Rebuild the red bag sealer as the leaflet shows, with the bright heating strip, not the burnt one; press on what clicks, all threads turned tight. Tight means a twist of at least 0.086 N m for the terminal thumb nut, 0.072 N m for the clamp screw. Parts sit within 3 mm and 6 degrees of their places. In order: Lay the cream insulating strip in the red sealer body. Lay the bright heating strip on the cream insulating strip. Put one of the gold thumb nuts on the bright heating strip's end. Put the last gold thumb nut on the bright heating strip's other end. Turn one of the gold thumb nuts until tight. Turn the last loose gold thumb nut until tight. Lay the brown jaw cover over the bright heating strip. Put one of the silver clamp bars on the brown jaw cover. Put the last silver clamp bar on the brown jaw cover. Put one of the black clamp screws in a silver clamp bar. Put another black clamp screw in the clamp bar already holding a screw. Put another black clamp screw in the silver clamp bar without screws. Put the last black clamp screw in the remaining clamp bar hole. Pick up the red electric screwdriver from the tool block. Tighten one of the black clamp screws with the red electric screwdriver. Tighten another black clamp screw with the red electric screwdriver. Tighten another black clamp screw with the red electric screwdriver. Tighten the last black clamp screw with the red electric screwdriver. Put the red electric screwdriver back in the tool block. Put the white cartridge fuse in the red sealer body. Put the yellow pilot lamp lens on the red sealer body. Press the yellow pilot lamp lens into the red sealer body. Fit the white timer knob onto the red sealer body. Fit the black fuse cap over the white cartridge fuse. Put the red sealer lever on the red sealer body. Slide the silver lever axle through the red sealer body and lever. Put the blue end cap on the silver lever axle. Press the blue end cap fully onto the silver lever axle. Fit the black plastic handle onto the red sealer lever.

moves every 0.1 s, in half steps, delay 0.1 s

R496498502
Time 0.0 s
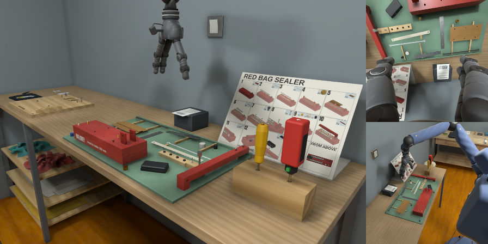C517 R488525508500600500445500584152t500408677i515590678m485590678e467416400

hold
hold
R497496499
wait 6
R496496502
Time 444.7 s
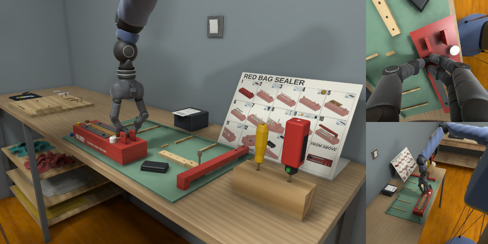C517 R452572480500600499406499465010t500482676i515516678m485513677e498432399

Rt500496500i500503500m500504500
Ri500502500m500503500
R496496502t500499500m500503501
R496488502
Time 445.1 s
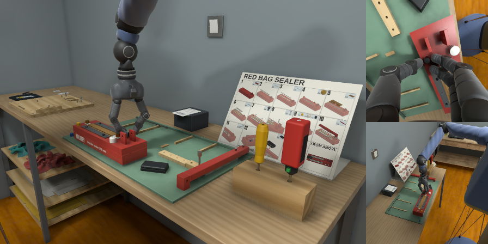C517 R452572480499600499406499465017t500479676i515519678m485518677e498432399

R496480502m500502501
R497476499
R494478496
R481486487
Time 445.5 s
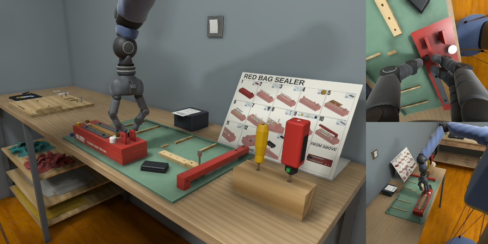C517 R452568480500600499406499465018t500479676i515519678m485519678e498429398

R469494479
R475500483
R490504493
R497506499
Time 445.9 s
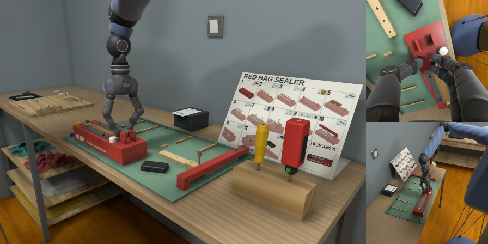C517 R448568476500600499406499465018t500479676i515519678m485519678e498430397

R498508501
R496508502
R496508500
R496512500t500499501
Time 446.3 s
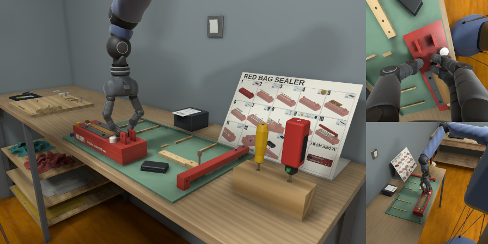C517 R448569476500600499406500465017t500480676i515519678m485519678e498431397

R496516500
R496518500
R495522498t500498502
Rt500497503
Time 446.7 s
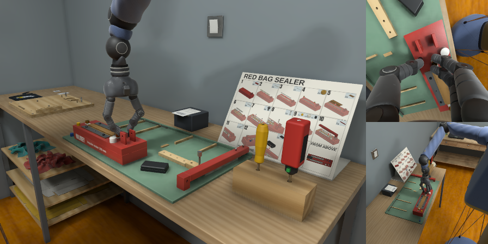C517 R449570477501600500406501465015t500481675i515519678m485519678e498431397

Rt500496503
Rt500495504
hold
Rt500494504
Rt500493504
R493518499
R493506499t500492504e499504498
R493494499t500492504e502492495
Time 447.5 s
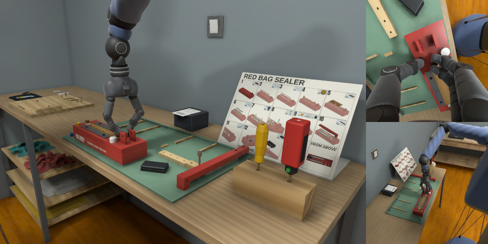C517 R449569477502600500406502465016t500481676i515519678m485519678e498431398

R496490500t500493504
R499488503
R513490514t500499500
R523498522t500504497
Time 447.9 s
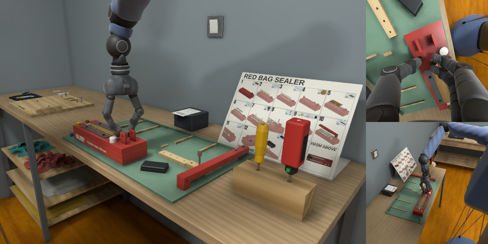C517 R449568477500600499406500465023t500473680i515519678m485519678e498429398

R517508519t500505497
R503516507
R498518501t500502499
R498516501
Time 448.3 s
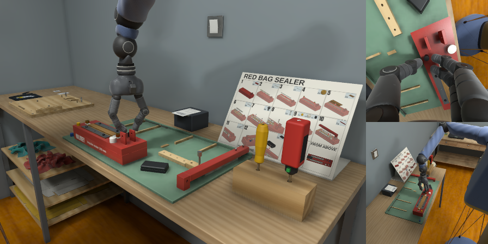C517 R452570480499600499406499465019t500478677i515519678m485519678e498431399

R498510501
hold
hold
Rt500504500i500496500m500496500
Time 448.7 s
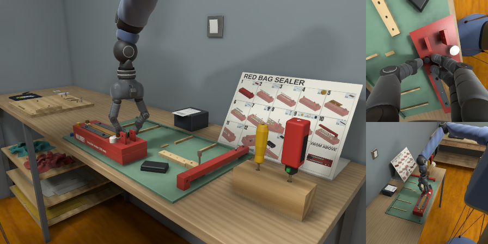C517 R452572480499600499406499465018t500479677i515519678m485519678e498432399

Rt500505500m500495500
Rt500505500i500496500m500495500
Rt500505500i500495500m500495500
Rt500502499i500499500m500499500
Rt500502498i500499499m500499499
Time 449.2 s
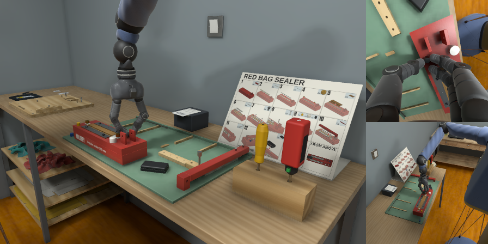C517 R452572480500600499406499465008t500484677i515515678m485514678e498432399

Rt500504498i500497499m500498499
R496496500
R496494500
R496492500
Rt500504499
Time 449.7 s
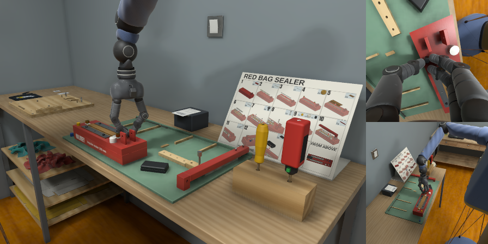C517 R452572480500600499406499465006t500484676i515514678m485511677e498432399

hold
R498496501
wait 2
Rt500502499
Rt500501500i500499500
Rt500499500i500501500m500501500
Rt500498500i500502500m500503500
Rt500496500i500504500m500504500
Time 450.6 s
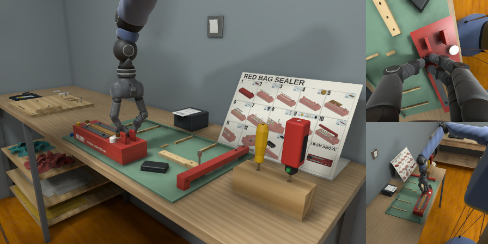C517 R452571480500600499406499465007t500483677i515514678m485512677e498432399

Rt500495500i500505500m500505500
Rm500504500
Rt500498500m500504501
Rm500503501
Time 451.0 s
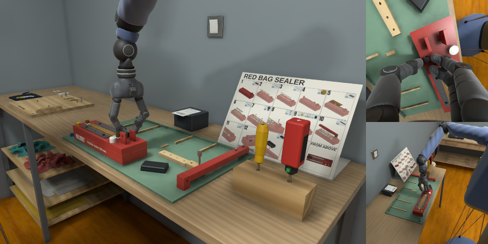C517 R452571480499600499406499465017t500479677i515519678m485518677e498432399

R496492500i500501500
R496484500
R498472501m500501500
R498466501e501478497
R498476501e501484497
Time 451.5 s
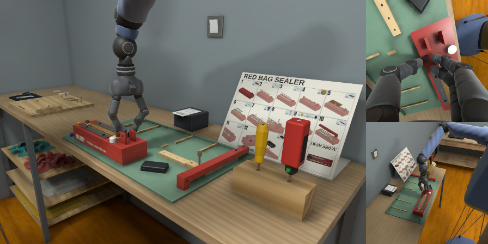C517 R452567480500600499406499465018t500479677i515520678m485519678e498428398

Re501496497
hold
hold
R496496502
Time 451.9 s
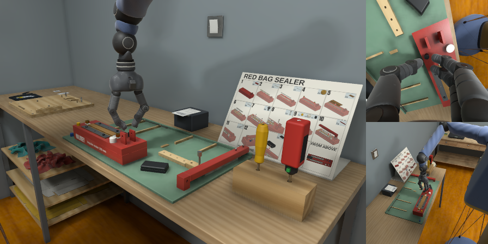C517 R452566480499600499406499465018t500479677i515520678m485519678e498427398

hold
hold
hold
R505482496500496500500t500492500i500508500m500509500
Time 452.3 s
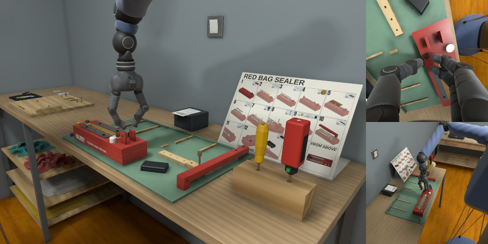C517 R452565480500600499406499465018t500479677i515520678m485519678e498427398

R516466486500490500500t500490500i500510500m500511500
R535466471502482499500i500509500
R551478457502474499500
R560488449500470500500e509474432
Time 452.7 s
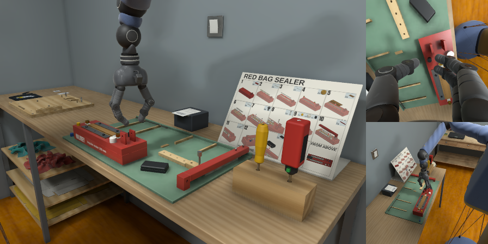C517 R460560474500600500412500453037t500469677i515529678m485530678e500422389

R564492447500468500500e506474436
R558496454500470500500
R548502461500476500500
R529514476500486500500
